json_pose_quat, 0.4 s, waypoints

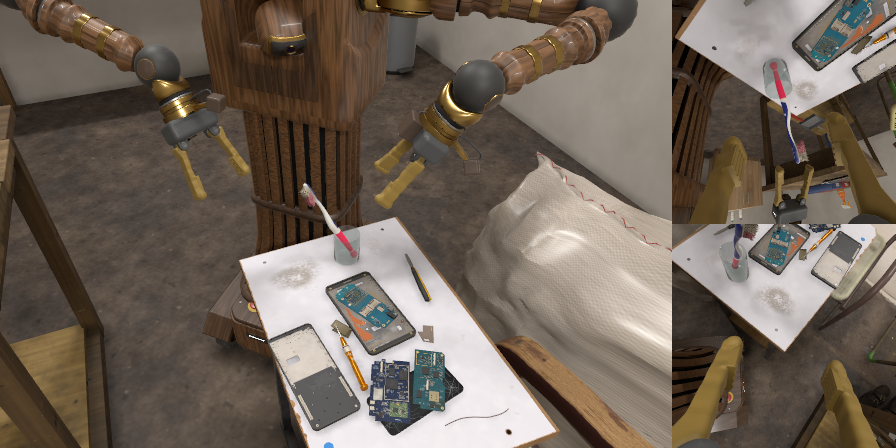R 390 23 777, 19 56 -81, 95 -33 0, 80. L 317 299 802, 20 -55 -81, 94 34 0, 80. Camera 977 486 1298, -70 -29 -65, -38 92 0
{"right": {"position": [0.390, 0.023, 0.777], "rotation": [0.181, -0.774, -0.551, -0.253], "gripper": 0.080}, "left": {"position": [0.317, 0.299, 0.802], "rotation": [0.252, 0.546, 0.780, -0.174], "gripper": 0.080}}

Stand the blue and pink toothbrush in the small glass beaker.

{"done": true}
